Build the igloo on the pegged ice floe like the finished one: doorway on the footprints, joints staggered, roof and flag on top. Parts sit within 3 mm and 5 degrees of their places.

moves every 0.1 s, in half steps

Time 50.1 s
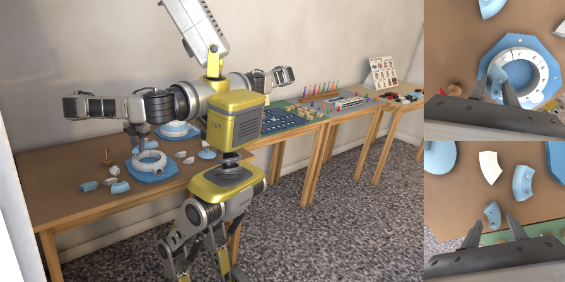C527 R526670605500600500444500583053e591585595 L426665546499600501590501457031e393593483

R500536500 L502514499
R500536500 L500510500
R500528500 L500508500
R502520499 L500508500
R500512500 L500508500
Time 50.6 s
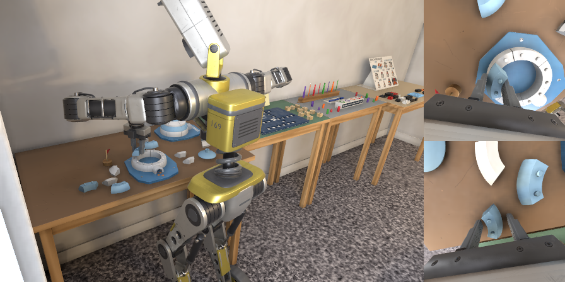C527 R526679605500600500444500583053e588587597 L426668546499600501590501457031e394595483

R500506500502500499473 L500508500
L500508500
R500500500500500500500 L500508500
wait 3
L500500500
hold
hold
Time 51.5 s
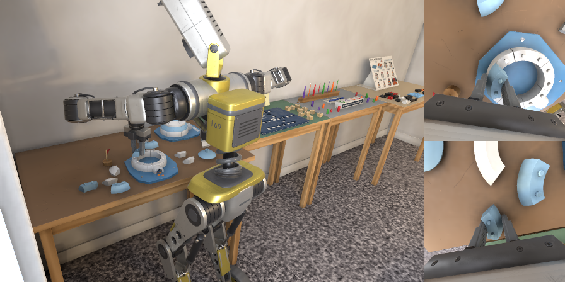C527 R526679605500600500444500583031e587587597 L426669546499600501590501457031e394595484

hold
R499474498 L500500500500500500512
R493446495500502500500
R478420487500504500500
R458410476500506500500
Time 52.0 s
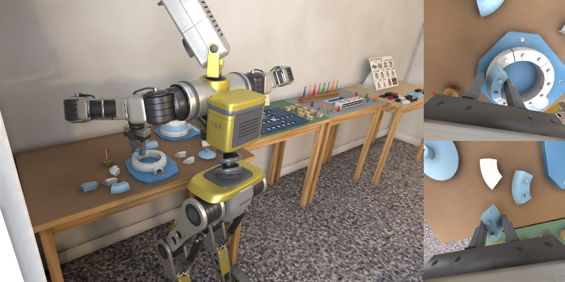C527 R523666603500600501446499584031e590585596 L426669546499600501590501457043e394595484

R430422462499510498500 L500498500
R410446451499514498500 L500492500
R398472443500518500500e398494557 L498470491500504500500
R392490440500518500500 L496450474500508500500
R392498440500518500500 L491456434500520500500
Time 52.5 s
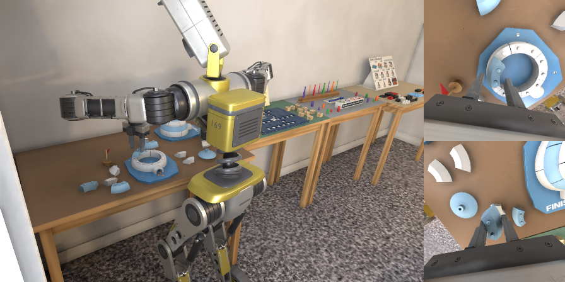C527 R497656589501600501458500591031e568584607 L426662542499600501588501453043e392592481

R392502440498518501500 L487476397500532500510
R391502438500518503500 L486492374499540498500
R391500438501518502500e367508502 L485498370497542500500
R392500440500518500500e369504489 L484502371497540500500
R392498440500518500500 L485506376498540501500
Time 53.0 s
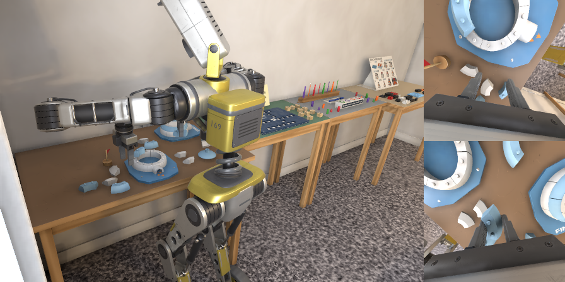C527 R468657572501600500474500597031e532587609 L422660508500600501565501424053e390588449

R392500440498518501500 L487516384500536500500
R392502440500518503500 L490528400499532498500
R398504443501518502500 L493536434497522500500
R409510450501516502500 L495536467497510500500
R433516465498510501500 L497526487
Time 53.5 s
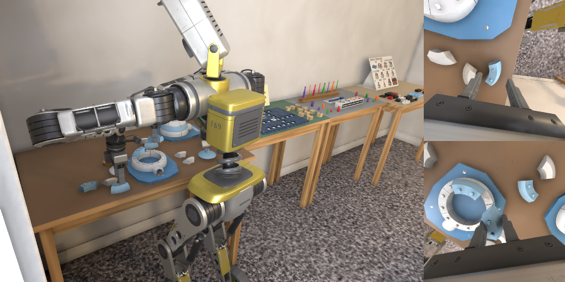C527 R442658557501600501490500599031e503590597 L420668489500600500548500413053e398587426

R458518479498506501500 L497514497500500500500
R481514490 L500506500
R495512497
R500506500501500502500
R501502502
